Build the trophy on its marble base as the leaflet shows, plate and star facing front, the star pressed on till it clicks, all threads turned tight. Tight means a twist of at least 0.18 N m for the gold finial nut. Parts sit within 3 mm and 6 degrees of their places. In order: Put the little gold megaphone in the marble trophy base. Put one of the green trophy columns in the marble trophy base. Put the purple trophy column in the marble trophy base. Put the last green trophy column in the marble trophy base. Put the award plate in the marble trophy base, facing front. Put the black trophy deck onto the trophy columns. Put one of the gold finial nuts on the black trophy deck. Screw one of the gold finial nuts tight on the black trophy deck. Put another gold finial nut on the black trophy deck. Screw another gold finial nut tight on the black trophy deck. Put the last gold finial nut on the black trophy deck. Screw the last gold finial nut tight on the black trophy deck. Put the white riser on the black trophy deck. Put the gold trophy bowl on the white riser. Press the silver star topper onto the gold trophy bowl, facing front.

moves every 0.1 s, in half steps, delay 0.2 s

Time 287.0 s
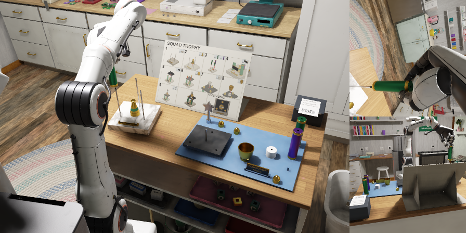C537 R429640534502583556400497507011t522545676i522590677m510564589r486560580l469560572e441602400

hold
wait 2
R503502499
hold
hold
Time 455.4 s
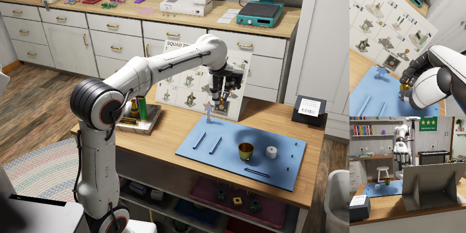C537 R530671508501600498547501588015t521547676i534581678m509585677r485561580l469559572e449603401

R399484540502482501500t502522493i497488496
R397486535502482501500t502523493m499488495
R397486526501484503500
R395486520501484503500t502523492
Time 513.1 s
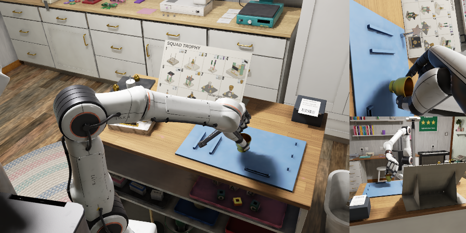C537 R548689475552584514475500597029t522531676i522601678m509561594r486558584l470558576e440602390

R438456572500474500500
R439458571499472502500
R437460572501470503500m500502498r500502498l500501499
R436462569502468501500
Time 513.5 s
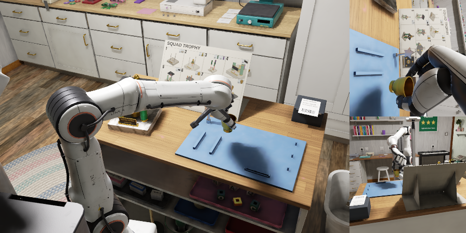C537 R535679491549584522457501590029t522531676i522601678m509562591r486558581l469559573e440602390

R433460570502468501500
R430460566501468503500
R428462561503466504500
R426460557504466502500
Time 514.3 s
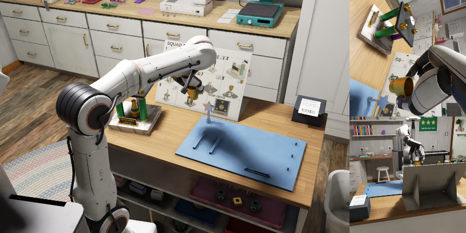C537 R505661518534584542421501562030t522531676i522601678m509564589r486560580l469560573e445602397

R416458537501468503500
R411458533501468503500
R411460528501468503500
R408462525501470503500
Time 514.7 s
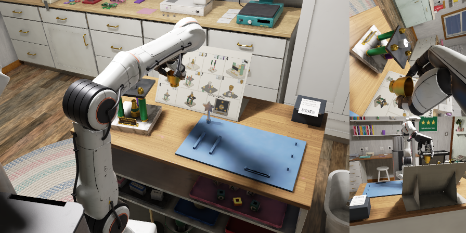C537 R487652527522584549409501541030t522531676i522601678m509564589r486560580l469560573e447603401

R407462522501472503500
R406466524501474503500
R404472525499476502500
R407490522500478500500
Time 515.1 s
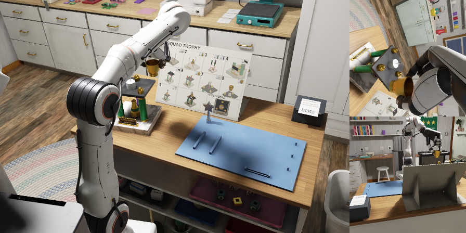C537 R466643533511584553402500520030t522531676i522601678m509564589r486560580l469560573e447604406

R414508521501482503500
R445526513501488503500
R475536506
R496528500
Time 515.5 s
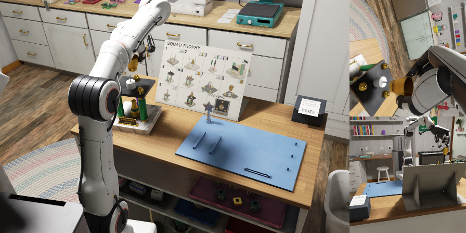C537 R446642538504585553400501506030t522531676i522601678m509564589r486560580l469560573e446604410

hold
hold
hold
R501502503502500501500
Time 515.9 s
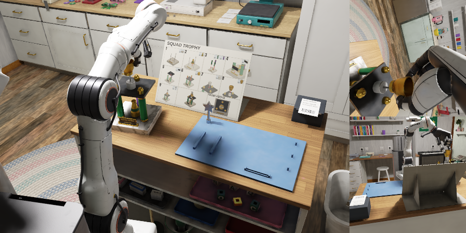C537 R445646538503584553400500504030t522531676i522601678m509564589r486560580l469560573e445604409

R502504505503500499500
R503506504
R500506500
R501508498
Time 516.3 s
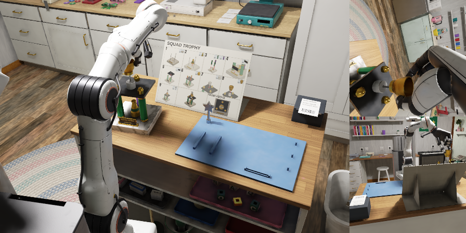C537 R445646539503584554400500504030t522531676i522601678m509564589r486560580l469560573e446604410

R501508498
R500510500
R500512500
R498514499
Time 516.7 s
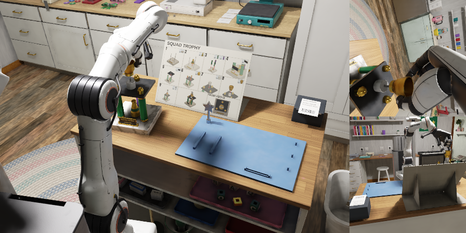C537 R446648539503584554400500504030t522531676i522601678m509564589r486560580l469560573e445604410

R499512497
hold
hold
R500502500
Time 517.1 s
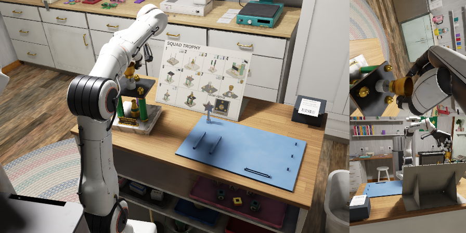C537 R446650539503584554400500504030t522531676i522601678m509564589r486560580l469560573e445604409

hold
R500504500
R501514498
R501524498
R500526500
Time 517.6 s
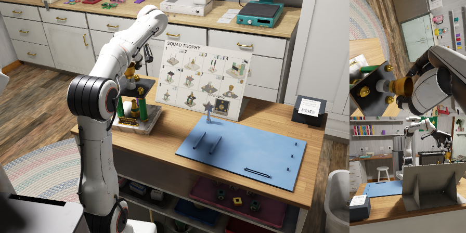C537 R446651539503584554400500504030t522531676i522601678m509564589r486560580l469560573e445604409

R498522499
R499514497t500519496r499501499
hold
hold
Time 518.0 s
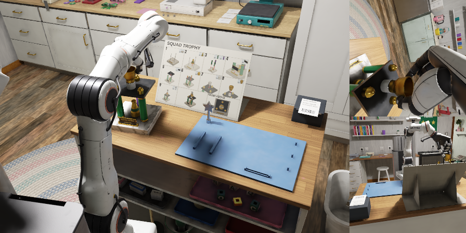C537 R446656539503584554400500504030t521532676i522601678m509564589r486560579l469560573e445604409

R500502500
Rt501514497i502486497
Rt500505499i500495499
Rt500499500i500501500
Rt500499500i500501500
Rt500498500i500502500
Rt500498500i500502500
Rt500494500i500505500m500499502r500499502l500499502
Rt500493500i500506500m500499508r501496504l500500504
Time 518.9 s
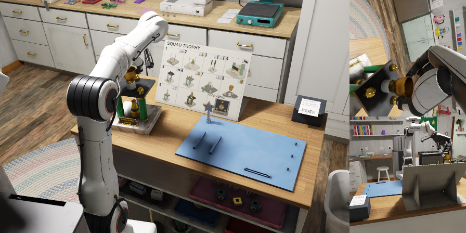C537 R446656539503584554400500504035t521529676i521605678m509564589r485561579l469560572e445604409

Ri500505500m500499508r500498509l500498505
Rt501497500m500500509r500499506l502497508
Rm500499508r500500504
Rm500499507r500500503l501499503
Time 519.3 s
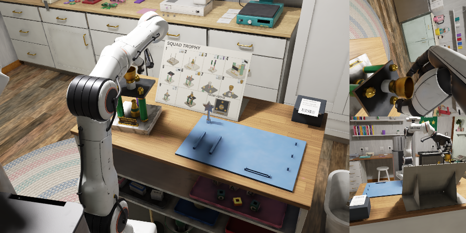C537 R446656539503584554400500504043t521522676i521610678m509563598r486558587l469557578e445604409

Rr500500503l500500503
Rm500500502r500500503
R500498500r500500503
R500490500r500500503l501499501
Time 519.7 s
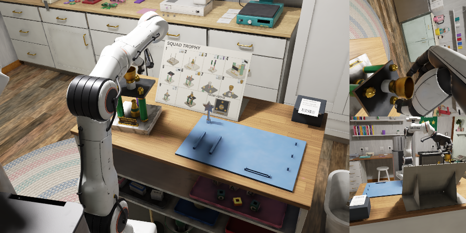C537 R446656539503584554400500504043t522522676i521611678m509562605r486558591l469556583e445604409

R501484498
R499482497
R498482499r500500501
R498488499
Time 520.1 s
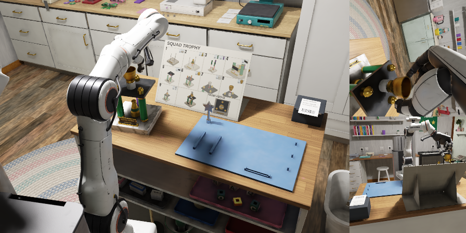C537 R446652539503584554400500504043t522522676i521611678m509562605r486557593l470555585e445604409

hold
R500502500
hold
Ri500501500
Rt500496501i501506501m499500506
Rt499485502i504517502m498507532
Rt500474501i507530501m498539562
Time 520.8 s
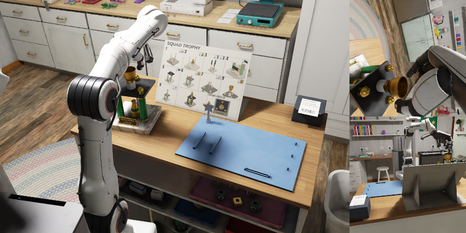C537 R446651539503584554400500504044t522522676i521611678m509562605r486557594l470555585e445604409

Rt500470499i506527499m499575563
Rt500477497i506515498m502570538
Ri506508498m502545512
Rt500496499m502522500
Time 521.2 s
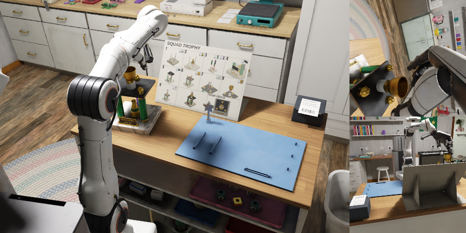C537 R446651539503584554400500504116t521492677i528643679m507615675r486557594l470555585e445604409

hold
R501498498t500502501i501497501m500499499
R503480499500502500500t500508502i500491501m500489500
R507460499500506500500t500512501i500488500m500488500
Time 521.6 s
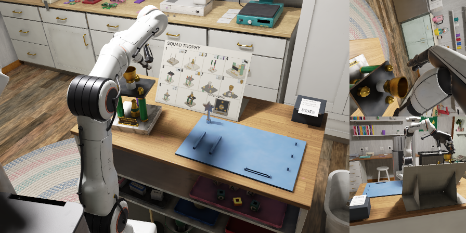C537 R446650539503584554400500504137t521485675i534647678m509648678r486557594l470555585e445604409

R525452494500518500500t500513501i500491499m500489500
R546456491500530500500i500492499m500489500
R561474489500534500500i500489500m500488500
R564494491501536498500t500503498i500487500m500488500
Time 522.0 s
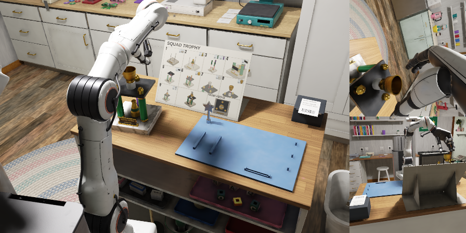C537 R450642538508584554401500514114t521499679i534634678m509634678r486557594l470555585e445604407

R562508492501538498500t500508499i500488500m500488500
R555512491503536499500t500511500i500488500m500488500
R554516490503536499500t500512500i500488500m500488500
R553518492501538498500t500512500i500488500m500488500
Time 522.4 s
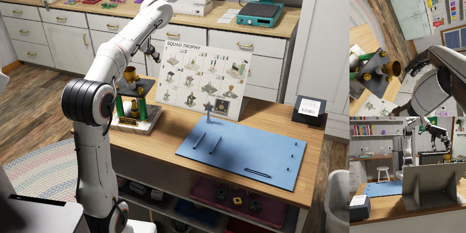C537 R464641536522584549409500541092t521506677i533619678m509618678r486557594l470555585e444602400

R549520495501536498500t500511500i500488500m500487500
R547520494501536498500t500511500i500488500m500488500
R546520493502538496500t500511500i500495500m500494500
R546520496502538496500t500511500i500495500m500496500
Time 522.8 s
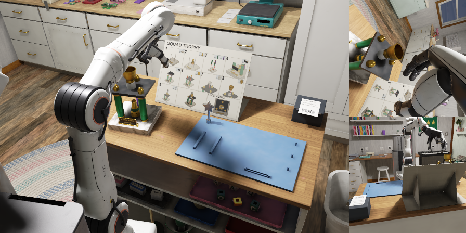C537 R477644535534584542423500564062t521520677i533604678m509602678r486557594l470555585e442602396

R545520495501536498500t500511500i500497500
R545522495501536498500t500502499m500497499
R544522497501536498500t501510498i499492499m500493498r500500497l500501498
R546520498502536496500t500503500i500499500m500500499r500499500l500501500
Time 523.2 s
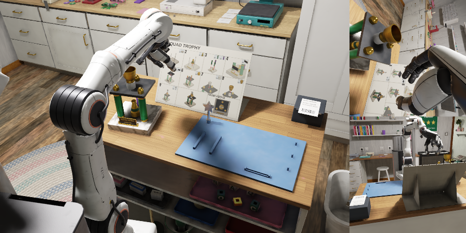C537 R489649533546584528448500585042t521533677i533597678m509596678r486557594l470555585e441602393

R546522498500536496500t500508499i500497499m500498499r500500499l500500499
R544522497499536497500t501516497i500494498m500495498r500501497l501500497
R546522498499536497500t500499500i500502500m500502501r500500501l500500501
R546524498501534498500r500500502
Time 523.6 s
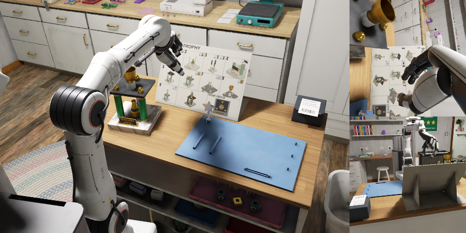C537 R498652531552584516470500595033t522539676i533593677m509594677r486557593l470556584e441602395

R546526498502534496500t499490503
R547530498500536496500
R547534498499536497500
R548540497499538497500
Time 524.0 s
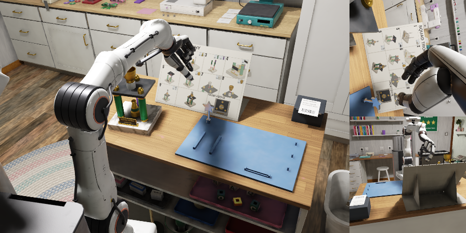C537 R509657530554584502496500600037t521537676i533595678m509596678r486557594l469556585e443602400

R548548497500538496500
R547554498500536496500
R540564499499534497500
R531568500499532497500
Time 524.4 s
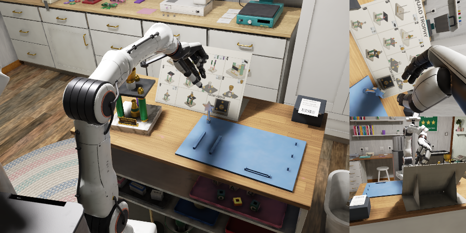C537 R520666528553584487524500597038t521537677i533595678m509596678r486557594l469556585e446604408

R521564499497524496500
R509548500497512496500
R501528498499504497500
R498512499
